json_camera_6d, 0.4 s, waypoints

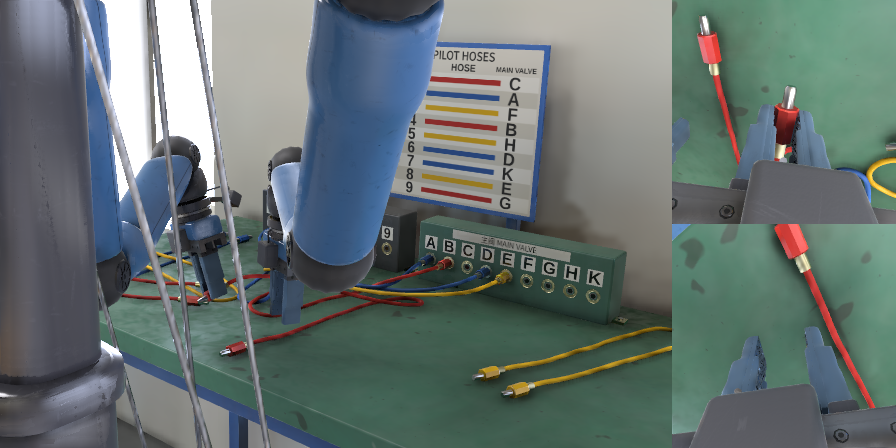R -80 138 1176, -7 97 22, -48 -23 84, 34. L -203 108 1238, 24 95 19, -58 -2 81, 17. Base. Camera 495, 2 -97 -25
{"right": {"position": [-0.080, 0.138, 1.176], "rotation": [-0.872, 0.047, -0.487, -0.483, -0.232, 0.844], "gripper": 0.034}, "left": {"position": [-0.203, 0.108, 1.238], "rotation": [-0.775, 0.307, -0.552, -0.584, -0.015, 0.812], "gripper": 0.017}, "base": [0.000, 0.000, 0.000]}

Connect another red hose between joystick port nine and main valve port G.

{"right": {"position": [-0.142, 0.161, 1.170], "rotation": [-0.711, -0.001, -0.703, -0.690, -0.195, 0.698], "gripper": 0.034}, "left": {"position": [-0.203, 0.107, 1.238], "rotation": [-0.775, 0.308, -0.552, -0.584, -0.014, 0.812], "gripper": 0.000}, "base": [0.000, 0.000, 0.000]}
